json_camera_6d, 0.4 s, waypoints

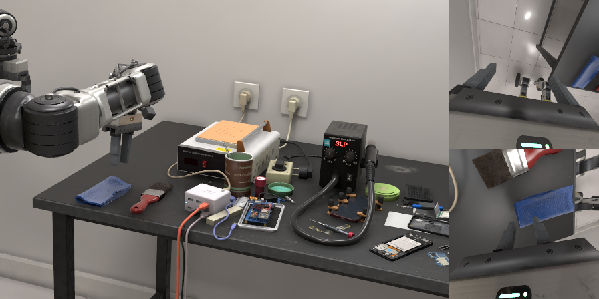R -264 24 1846, -12 97 19, -41 13 -90, 36. L -557 -113 1870, -5 95 32, 94 16 -31, 110. Camera 1447, 5 -95 -32
{"right": {"position": [-0.264, 0.024, 1.846], "rotation": [0.903, 0.185, -0.388, -0.414, 0.128, -0.901], "gripper": 0.036}, "left": {"position": [-0.557, -0.113, 1.870], "rotation": [0.340, -0.281, 0.898, 0.939, 0.156, -0.307], "gripper": 0.110}}

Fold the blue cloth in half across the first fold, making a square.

{"right": {"position": [-0.270, 0.080, 1.866], "rotation": [0.914, 0.178, -0.364, -0.389, 0.136, -0.911], "gripper": 0.039}, "left": {"position": [-0.557, -0.113, 1.870], "rotation": [0.340, -0.280, 0.898, 0.939, 0.156, -0.307], "gripper": 0.110}}
